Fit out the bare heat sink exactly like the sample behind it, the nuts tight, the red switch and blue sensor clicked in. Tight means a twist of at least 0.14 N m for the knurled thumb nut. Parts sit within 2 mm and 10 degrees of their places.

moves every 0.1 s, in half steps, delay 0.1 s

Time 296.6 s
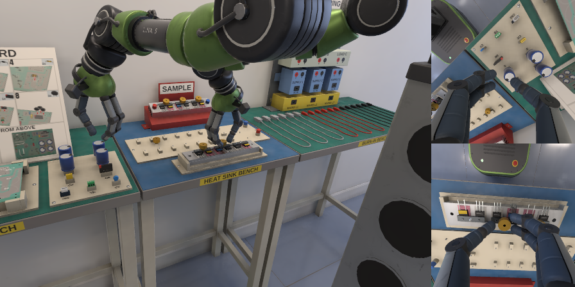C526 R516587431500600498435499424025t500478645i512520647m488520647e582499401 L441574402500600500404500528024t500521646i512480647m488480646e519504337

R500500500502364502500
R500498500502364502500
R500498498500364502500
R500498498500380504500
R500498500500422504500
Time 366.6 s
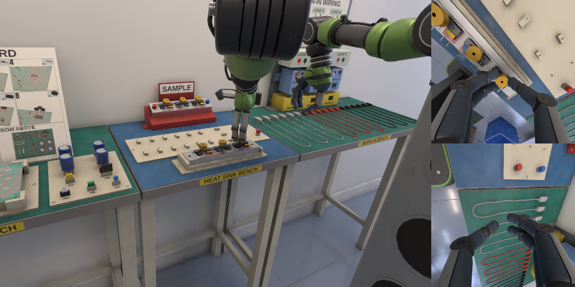C526 R580572469487594532447467578014t500484646i512515647m488514646e613504387 L529587438500600500537500593014t500516645i512485647m488485646e516504340

L502500496500594500500
L502498496500614500500
L502498496500628498500
L502498496500634498500t500495498i500502499m500502499
L502498496500638498500
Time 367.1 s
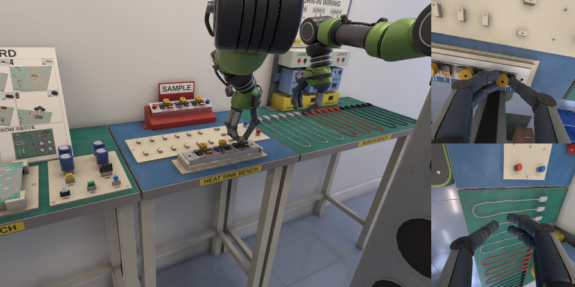C526 R580572469487594532447467578014t500484646i512515647m488514646e613504387 L529587438499600500593501536013t500516645i512486646m488486646e515503350

L501498494500638498500
L499498494498638498500t500496499m500501500
L499498494498636500500
L499498494498636500500i500503499
L497498494498636500500
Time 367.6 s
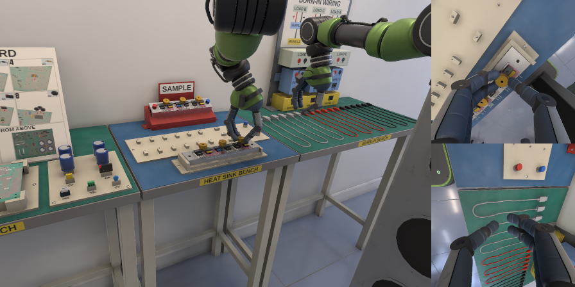C526 R580572469487594532447467578014t500484646i512515647m488514646e613504387 L529587437499600501578501438013t500515645i512486646m488486646e515498367

L498498496498636500500
L498498496498636500500
L498498496498636500500
L498498496498636500500
L498498498498636502500
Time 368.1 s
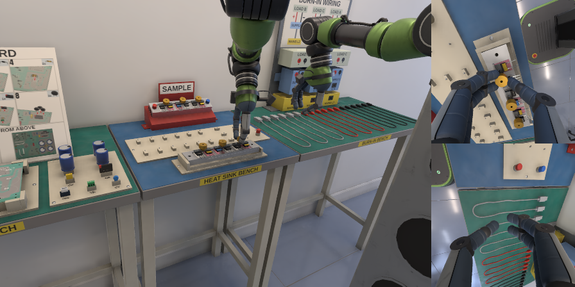C526 R580572469487594532447467578014t500484646i512515647m488514646e613504387 L528587437501600501487501401013t500515645i512485646m488485646e521494377

L498498498500636502500
L498498498500638502500
L498498498500638500500
L498498498500638500500
L500498498500636500500
